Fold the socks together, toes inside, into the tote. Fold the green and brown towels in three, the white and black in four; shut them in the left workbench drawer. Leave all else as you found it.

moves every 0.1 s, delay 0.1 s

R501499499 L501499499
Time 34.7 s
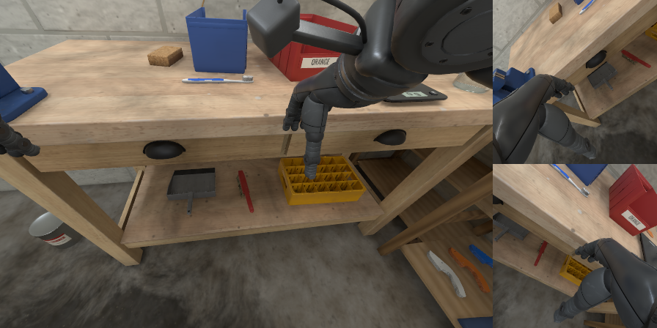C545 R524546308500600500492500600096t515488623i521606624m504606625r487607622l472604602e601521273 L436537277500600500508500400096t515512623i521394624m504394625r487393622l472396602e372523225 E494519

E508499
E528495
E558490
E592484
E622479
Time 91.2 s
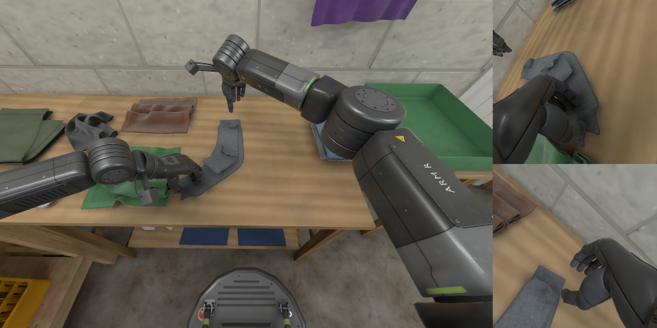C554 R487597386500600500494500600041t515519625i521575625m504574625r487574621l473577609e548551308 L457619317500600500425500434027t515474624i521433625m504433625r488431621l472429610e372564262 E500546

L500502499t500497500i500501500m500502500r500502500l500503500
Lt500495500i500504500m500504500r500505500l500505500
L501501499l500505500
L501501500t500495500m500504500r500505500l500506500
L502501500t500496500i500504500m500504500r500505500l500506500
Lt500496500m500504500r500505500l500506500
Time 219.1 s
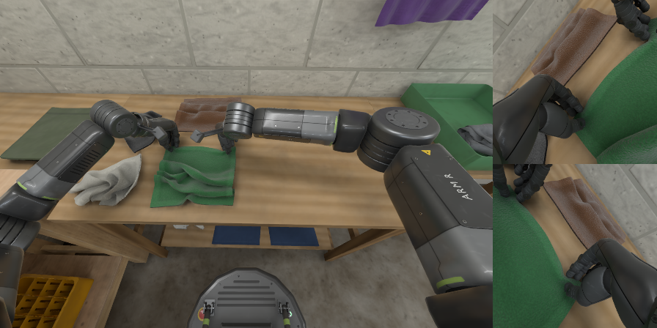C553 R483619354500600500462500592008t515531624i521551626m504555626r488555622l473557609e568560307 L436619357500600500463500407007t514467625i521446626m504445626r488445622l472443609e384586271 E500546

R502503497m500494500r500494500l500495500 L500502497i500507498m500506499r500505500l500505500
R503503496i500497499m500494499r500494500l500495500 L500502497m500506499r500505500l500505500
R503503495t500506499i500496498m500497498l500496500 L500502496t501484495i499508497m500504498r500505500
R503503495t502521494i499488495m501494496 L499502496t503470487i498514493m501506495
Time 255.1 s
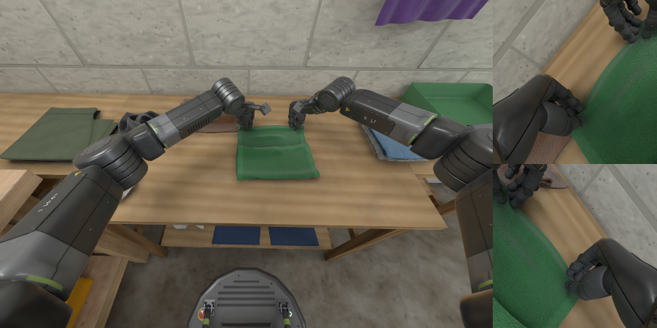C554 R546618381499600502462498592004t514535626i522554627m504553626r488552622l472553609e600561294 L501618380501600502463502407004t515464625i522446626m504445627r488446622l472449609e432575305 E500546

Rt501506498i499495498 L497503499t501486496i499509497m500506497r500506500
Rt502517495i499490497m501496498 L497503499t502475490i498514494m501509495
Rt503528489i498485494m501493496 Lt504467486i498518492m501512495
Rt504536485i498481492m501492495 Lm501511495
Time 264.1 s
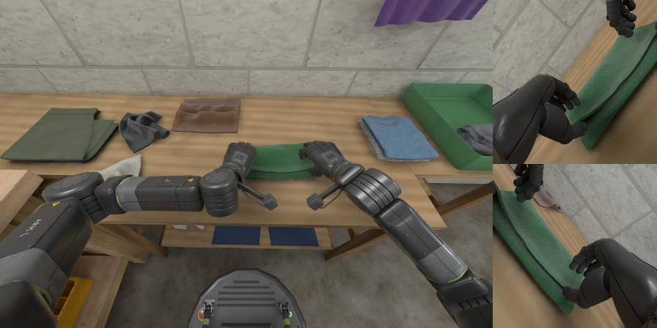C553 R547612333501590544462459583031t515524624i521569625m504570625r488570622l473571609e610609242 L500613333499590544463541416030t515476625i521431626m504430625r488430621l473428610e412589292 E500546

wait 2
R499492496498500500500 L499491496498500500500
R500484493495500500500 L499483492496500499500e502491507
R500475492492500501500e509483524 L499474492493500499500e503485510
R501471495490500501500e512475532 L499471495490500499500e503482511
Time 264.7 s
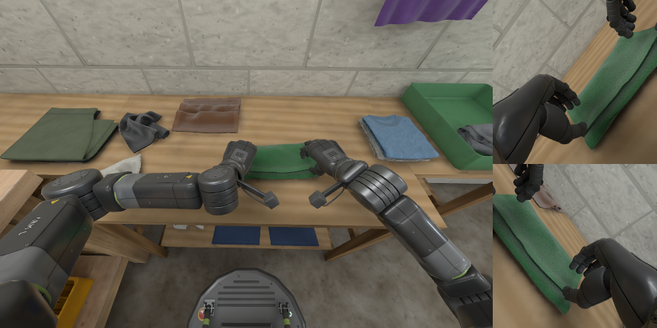C554 R547609331501591541462462585031t515524624i521569625m504570625r488570622l473571609e611608244 L500609331499591541463538415030t515476625i521431626m504430625r488430621l473428610e412588293 E500546

R503469501488500500500 L496469501487500500500
R507471506486500500500 L491470505486500500500
R512473511484500500500 L486472511485500500500
R517473516484500500500 L481473516485500499500
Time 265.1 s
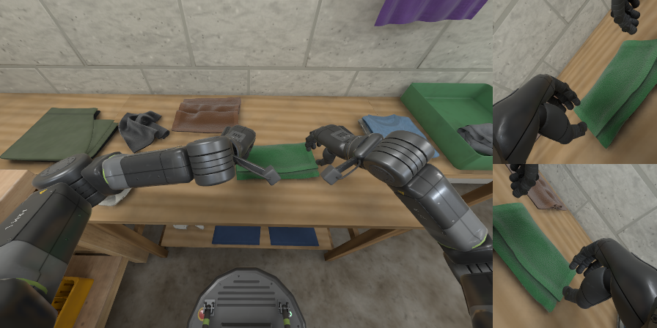C554 R549598331500597525463477590031t515524624i521569625m504570625r488570622l473571609e614599257 L498598331500597525463524410030t515476625i521431626m504430625r488430621l473428610e413581297 E500546

R521474523485500500500 L477475523484500499500
R523476527486500500500 L474477527485500499500
R521481526488500500500e497476524 L477482525488500500500
R516486520491500500500e501477517 L482487520492500500500
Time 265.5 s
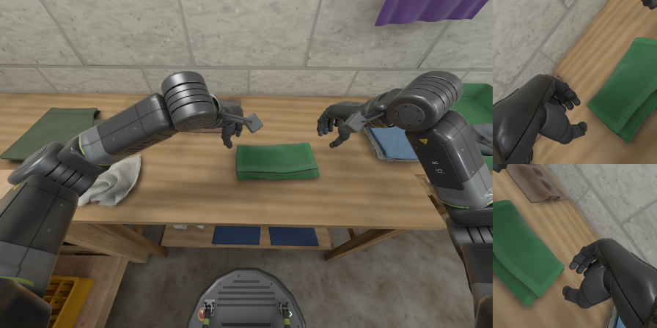C554 R558589339500600505463495593031t515524624i521569625m504570625r488570622l473571609e613589269 L490589339500600505464505407030t515476625i521431626m504430625r488430621l473428610e409573298 E500546

R509493511e503485508 L490493511496500500500
L495497504
hold
R499498499
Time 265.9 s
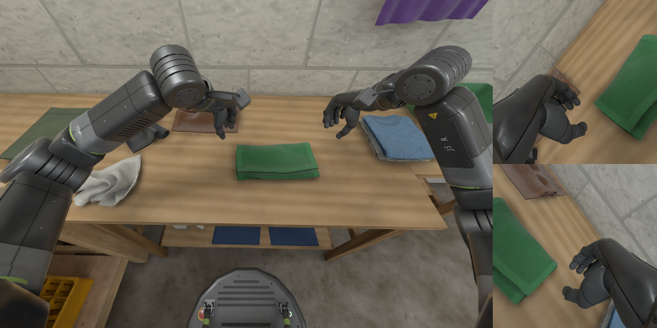C554 R561587343500600499463501593031t515524624i521569625m504570625r488570622l473571609e613583274 L486587343500600499463500407030t515476625i521431626m504430625r488430621l473428610e408570298 E500546

hold
R496500502t500494500i500506500m500506500r500506500l500507500 L502501501t500505500i500495500m500495500r500495500l500495500
R491502506t500489500i500512500m500511500r500512500l500511500 L508503505499500500500t500511500i500489500m500489500r500489500l500489500
R484506510499500499500t500488500i500512500m500512500r500512500 L514506509t500512500i500488500m500488500r500488500l500488500
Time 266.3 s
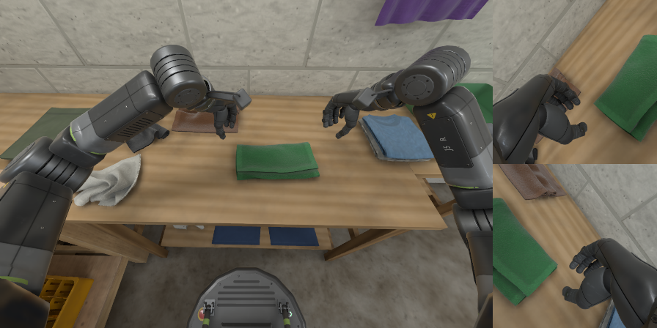C554 R560587344500600500463500593036t515521624i521572625m504573625r488573622l473575609e613583274 L487587344500600500464500407035t515478625i521428626m504428625r488428621l473426610e408570298 E500546

R479509515 L520509513t500509500
R476512517498501499500m500503500l500504500 L522512515499499501500r500496500
R477513516 L522514515
R478515514499501499500 L520515513499499501500e521501507
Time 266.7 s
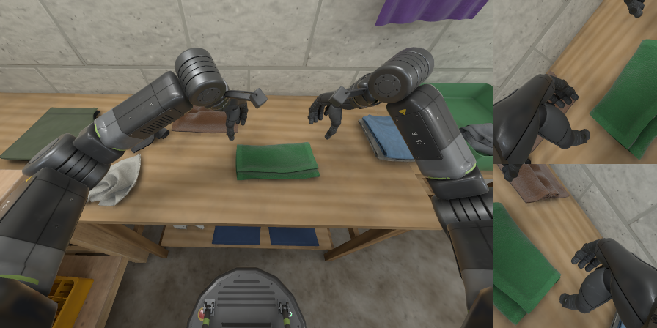C554 R553591350501600497463503593056t515511624i521582625m504582625r488583622l472584609e608584279 L494591349499600498464497407055t515488625i521418626m504418625r488418621l472415610e415571301 E500546

R481516513499501499500 L517516511499499500500
R483517511 L514516510499499500500
R486518509499501499500 L513518508498499500500
R489519507499501499500 L510519507
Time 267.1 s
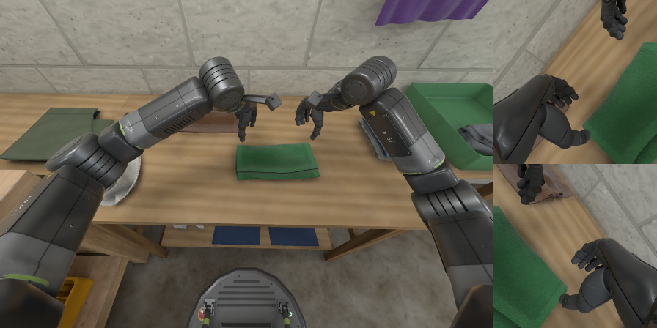C554 R546598355502600496464505593056t515511624i521582625m504582625r488583622l472585609e601586284 L501598353499600496465495406056t515489625i521418626m504418625r488417621l472415610e422572303 E500546

R492519505e490509501 L507520504499499501500
R495520503499500500500e493511498 L504521502
R497520501499500500500e498508496 L502521500499500500500
R499522500e505502495 L500523500
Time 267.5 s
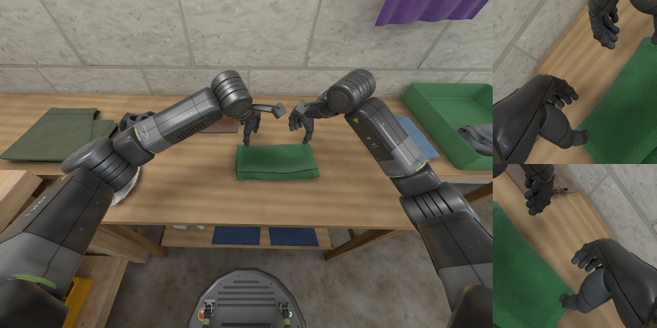C554 R543606357502600494465507593056t515511624i521582625m504582625r488583622l472585609e598589284 L504606355497600494466494406056t515489625i521418626m504418625r488417621l472415610e426575303 E500546

R500524499e508501494 L499524499500500500500
R500523499 L499522499
R500518499 L499518499
R500511499 L499511500
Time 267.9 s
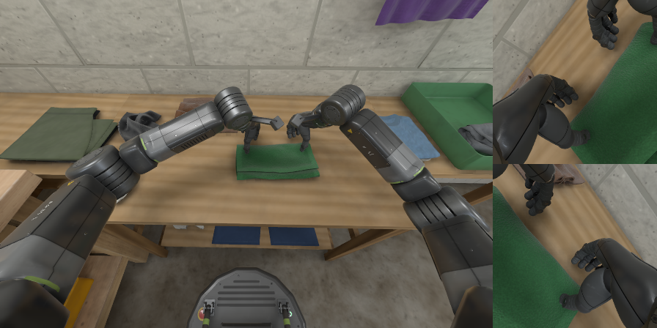C554 R543615357503600493465507593056t515511624i521582625m504582625r488583622l472585609e600590282 L504615355497600493466493406056t515489625i521418626m504418625r488417621l472415610e426580301 E500546

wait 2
R499499499
L499500499
hold
Lt500499500
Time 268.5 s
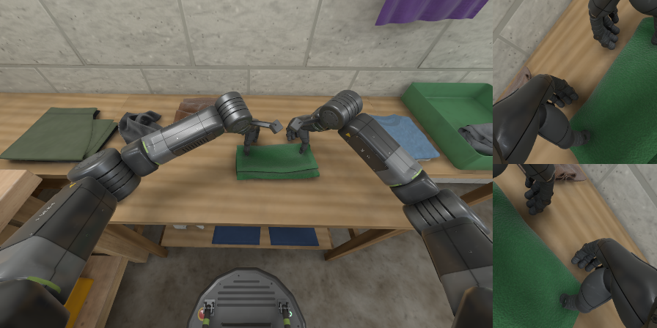C554 R543617357503600493465507593056t515511624i521582625m504582625r488583622l472585609e600591281 L504617355497600493466493406056t515489624i521418626m504418625r488417621l472415610e426581301 E500546

R499500499
L499500499
hold
R499500499
hold
L499501499
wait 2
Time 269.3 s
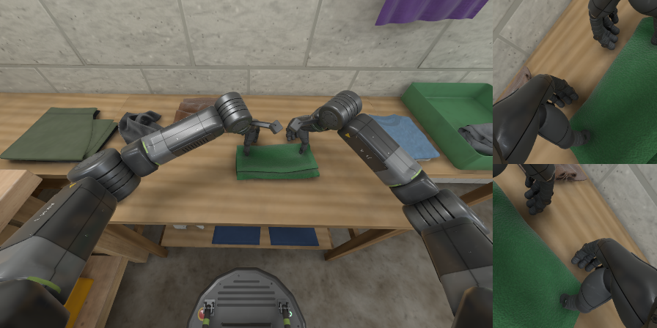C554 R543618357503600493465507593056t515511624i521582625m504582625r488583622l472585609e600591281 L504617355497600493466493406056t515489624i521418626m504418625r488417621l472415610e426581301 E500546

hold
R500500499t501506500i500495500m500495500r500495500l500494500 Lt500495500i500505500m500505500r500505500l500503500
R500500498 L499500498
R500500497t500506500i500495500m500495500r500495500l500494500 L499500497i500505500m500505500r500505500l500503500
R500499497t500505500i500495500m500495500r500495500l500494500 L499500497500500500500t500495500i500505500m500505500r500505500l500503500
R500500497i500495500m500495500r500495500l500494500 L498500497i500505500m500505500r500505500
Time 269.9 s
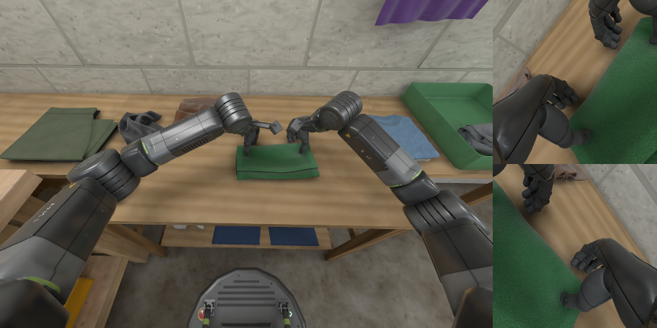C554 R543618357503600493465507593048t515515624i521577625m504578625r488578622l472579609e600591281 L504617355497600493466493406049t515487624i521423626m504422625r488422621l473419610e426581301 E500546

R501500497499500499500t501504500i500495500m500495500r500495500l500494500 L498500497499500500500t500496500i500506500m500505500r500505500l500503500
R501500497t500505500i500495500m500495500r500495500l500495500 L498500497t500495500i500506500m500505500r500505500l500503500
R500500497i500495500m500495500r500495500l500495500 L499500497499500500500i500506500m500505500r500505500
R500500497499500500500t500504500i500495500m500495500r500495500l500495500 L499500497499500500500t500495500i500506500m500505500r500505500l500503500
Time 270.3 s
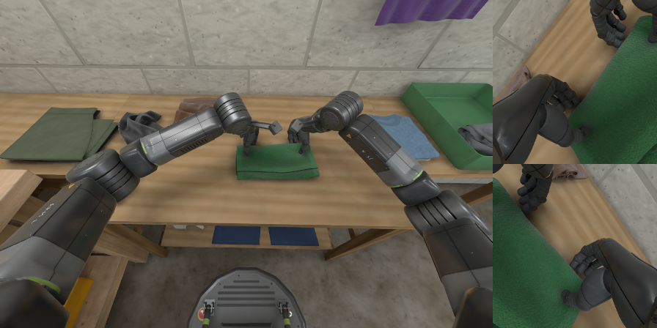C554 R544618356504600492465509593038t515518624i521572625m504572625r488572622l472572609e600591281 L503617354497600492466492406039t515483624i521429626m504428625r488428621l472422610e426581301 E500546

R500500497t500505500i500495500m500495500r500495500l500495500 L499500497499500501500t500495500i500506500m500505500r500505500l500503500
R501500497498500499500t501505500i500495500m500495500r500495500l500495500 L499500497498500501500t500495500i500506500m500505500r500505500l500503500
R501500497498500499500t501505500i500495500m500495500r500495500l500495500 L499500497t500495500i500506500m500505500r500505500l500503500
R500500497498500499500t500505500i500495500m500495500r500495500l500495500 L498500497498500500500t500495500i500506500m500506500r500505500l500504500
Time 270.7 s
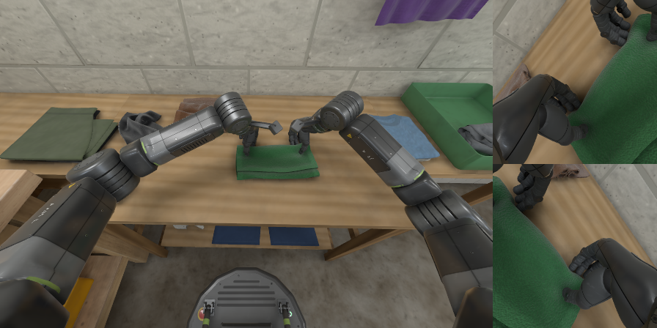C554 R544618355504599490465510593028t515522624i521566625m504566625r488566622l472566609e601591281 L503618353496599490466489406029t515479625i521436626m504434626r488434622l472426610e426581301 E500546

R500500497498500499500t500505500i500495500m500495500r500495500l500495500 L498500497498500501500t500494500i500507500m500506500r500505500l500504500
R500499497498500499500t500506500i500494500m500495500r500495500l500495500 L498500497497500501500t500494500i500508500m500506500r500505500l500504500
R501500497497500499500t500506500i500494500m500495500r500495500l500495500 L499500497497500501500t499494500i500509499m500506500r500505500l500505500
R501500497497500499500t500507500i500493500m500494500r500495500l500495500 L499500497497500501500t499493499i500510498m500506499r500505500l500505500
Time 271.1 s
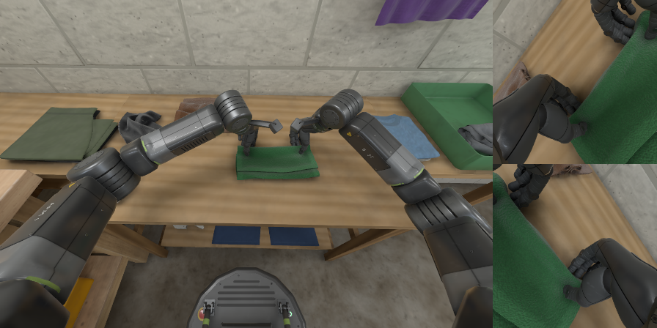C554 R544618354505599487465514593019t515527625i521561626m504560626r488560622l472560609e600590281 L503617352495599487466486407019t516475625i521441627m504441626r488440622l472430610e426581301 E500546

R501500497497500498500t500507499i500492499m500494499r500495500l501495500 L498500496497500501500t499492499i500510497m500507499r500505500l500506500
R501500497497500498500t500507500i500491499m500494500r500494500l501495500 L498500496497500502500t500497499i500505498m500507499r500505500l500506499
R501501497496500498500t500508499i500491498m500493499r500494500l500495500 L498501497496500502500r500505500l500506499
R501501497496501498500t500503499i499495498r500494500l500495500 L498501497496500502500i499503499m500507499r500505500l500506500
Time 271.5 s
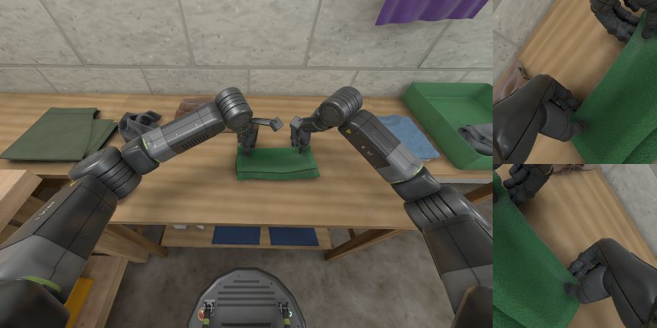C554 R545618353507598483465518592010t515531625i522556627m504556626r488554622l473554609e600590282 L502617351494598483467482407011t515472625i522446626m504447626r488446622l472437610e427580301 E500546

R501501497496501498500m500492499r500495499 L497500497496500501500t500491498i499506498m500502498r500505500l500508500
R502500497495500498500t500512497i499492497m500496498 L497500497496500502500t501480495i499511496m501504497l501511500
R502500497495500498500t501524493i499486495m501495496 L498500497495500502500t502470490i498517493m501506496
R502500497495500498500t503533488i498482493m501493495r500499500 L498500497495500502500t503471489i498517493m501508496
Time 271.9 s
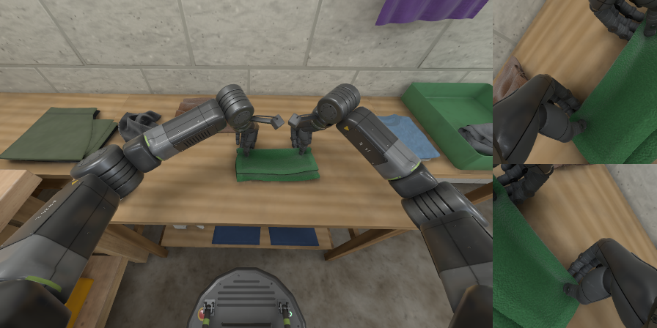C554 R545618352508597478466524591008t516529625i521554626m503551627r487548622l472549609e599589284 L502617350492597478467477409007t516470624i521447626m504449625r488452622l472446609e428579302 E500546

R502500497495500497500t503534486i498481492m501491495 L498500497495500502500t503472489i499517493
L497500498496500502500i501518493m500509496
R502501499498500498500 Lt503472489
R502500499i503480492 Li501519492m501510496
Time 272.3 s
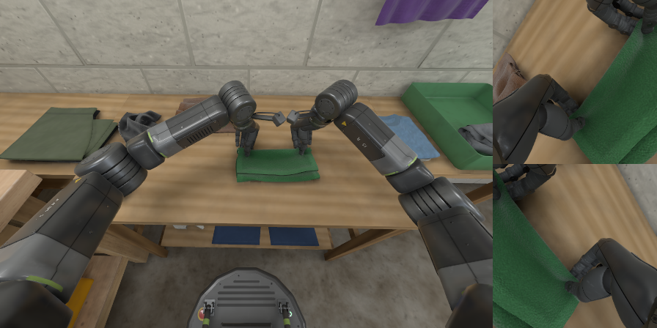C554 R545618351511595472467530589005t514533625i517554626m504552626r487547622l472549609e597587286 L502617349490595472468470410004t516467624i518448626m504449625r488453622l473451609e431578303 E500546

R502500499 L498501498t500470488
Ri502480492 Lm501509497
Li496519492m500509496
hold
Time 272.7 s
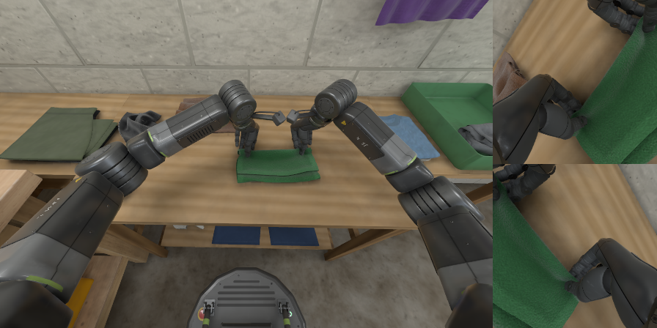C554 R545618351511595471467531589005t515533625i519553626m504552626r487547622l472549609e597587286 L502617349490595471468470410002t519467625i522448626m505452625r488453622l473451609e431578303 E500546

Rt502533486 Lt500469487i496520491
Rm501491496 Lt500468487
L498500498
R500496498499500501500 L498496498499500499500
R501490497498501502500 L498491497498500498500
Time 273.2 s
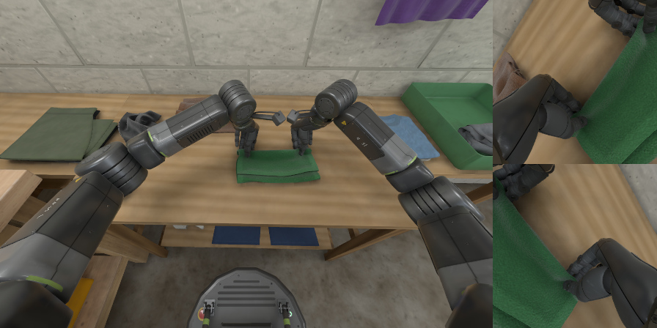C554 R545618351511595471467531589004t518533625i523553626m504551626r487547622l472549609e597587286 L502617349490595471468470410002t519467625i523449626m503453625r488453622l473451609e431578303 E500546

R501483496497501503500 L498484497497500496500
R501478494496501504500 L498479496496499495500
R501476494496501505500e504487503 L498477495495499495500
R501477493496501505500e507484503 L498477495495499495500
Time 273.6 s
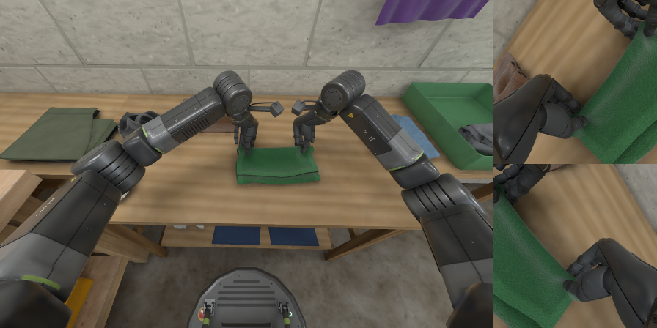C554 R546612349506594467467533588004t518533625i523553626m504551626r487547622l472549609e598585287 L502612347495594467467467411002t519467625i523449626m503453625r488453622l473451609e430577303 E500546

R501476493496501504500e507483503 L498477495496499496500t500468486
R500477492496500503500e507484504 L498478494497499496500
R500476493e507482504 L499477493498500498500
R499477492498500501500e506484503 L499478492498500499500
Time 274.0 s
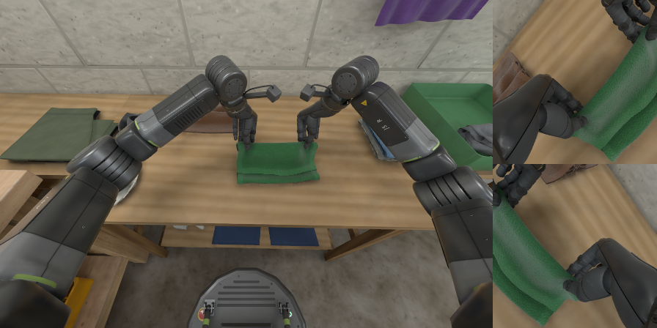C554 R546603346501593462466536587004t518533625i523553626m504551626r487547622l472549609e600580288 L501604346500593462466465413001t519467625i523449626m503453625r488453622l473451609e429575303 E500546

R499477491e504486502 L499476491
R500477490e505485502 L499478490
R500477490499500500500e506482502 L499478490499500500500
R500477490e506482502 L499478490m502508496
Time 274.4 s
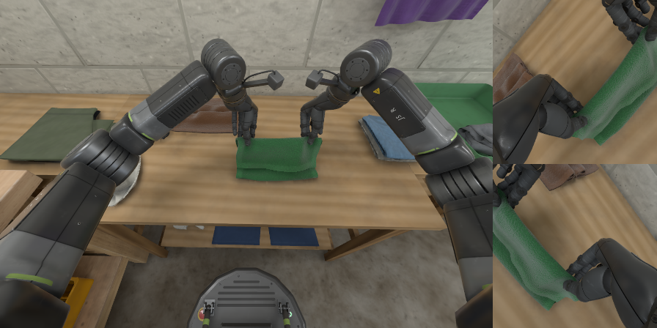C554 R546595343500592461466536587004t518533625i523553626m504551626r487547622l472549609e603574288 L502595342500592461466463413001t519467625i523449626m503453625r488453622l473451609e428571305 E500546

R499478490499500500500e506481501 L499477489
R499479489499500500500e506481501 L499478488499500500500e498485503
R499482490e504485501 L499482490e496483503
R500486493499500500500e502491501 L499487492498501500500e496485502
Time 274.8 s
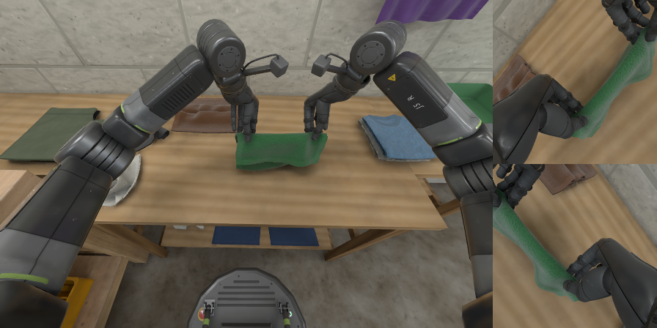C554 R546587339500592460466538586004t518533625i523553626m504551626r487547622l472549609e605567288 L502587339500592460466462414002t519467625i523449626m505453626r488453622l473451609e428567305 E500546

R499493496 L499493496e498492501
R499496498
hold
hold
